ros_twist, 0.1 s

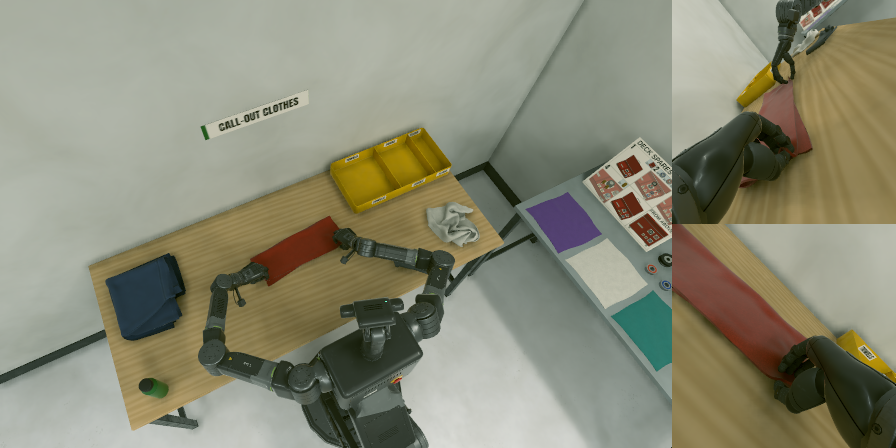R 534 -182 14, 16 4 -99, 96 22 17, 17, tips 17 37 121, 20 66 124, 4 71 124, -13 72 122, -27 74 109. L 538 187 17, 6 -33 -94, -16 93 -34, 0, tips 14 -49 120, 24 -55 125, 4 -56 125, -13 -51 122, -28 -52 110. Base. Camera -142 262 1736, 40 -24 -88, -46 -89 4

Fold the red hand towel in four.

right_twist: {linear: {x: 0.008, y: 0.001, z: 0.001}, angular: {x: 0.00, y: -0.06, z: 0.11}}
right_gripper: {position: 0.000}
right_thumb: {thumb_x: -0.006, thumb_y: -0.055, thumb_z: 0.031}
right_index: {index_x: -0.002, index_y: 0.022, index_z: 0.010}
right_middle: {middle_x: 0.000, middle_y: 0.000, middle_z: 0.000}
right_ring: {ring_x: 0.000, ring_y: -0.025, ring_z: 0.000}
right_little: {little_x: 0.000, little_y: -0.023, little_z: 0.000}
left_twist: {linear: {x: 0.000, y: 0.000, z: 0.000}, angular: {x: 0.00, y: 0.00, z: 0.00}}
left_gripper: {position: 0.000}
left_thumb: {thumb_x: 0.000, thumb_y: 0.000, thumb_z: 0.000}
left_index: {index_x: 0.000, index_y: 0.000, index_z: 0.000}
left_middle: {middle_x: 0.000, middle_y: 0.000, middle_z: 0.000}
left_ring: {ring_x: 0.000, ring_y: 0.000, ring_z: 0.000}
left_little: {little_x: 0.000, little_y: 0.000, little_z: 0.000}
cmd_vel: {linear: {x: 0.000, y: 0.000}, angular: {z: 0.00}}
